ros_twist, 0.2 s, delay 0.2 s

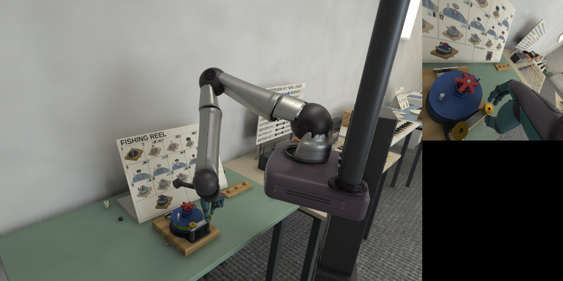R 351 50 112, 0 -5 -100, 18 -98 5, 27, tips 12 26 124, 24 67 125, 5 69 126, -10 42 56, -22 41 51. Base. Camera 17 857 732, 36 -86 -35, -91 -41 6

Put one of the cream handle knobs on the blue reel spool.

twist: {linear: {x: 0.000, y: 0.000, z: 0.000}, angular: {x: 0.00, y: 0.00, z: 0.00}}
gripper: {position: 0.033}
thumb: {thumb_x: 0.000, thumb_y: 0.000, thumb_z: 0.000}
index: {index_x: 0.000, index_y: 0.000, index_z: 0.000}
middle: {middle_x: 0.000, middle_y: 0.000, middle_z: 0.000}
ring: {ring_x: 0.000, ring_y: -0.001, ring_z: 0.005}
little: {little_x: -0.002, little_y: -0.001, little_z: 0.007}
cmd_vel: {linear: {x: 0.000, y: 0.000}, angular: {z: 0.00}}
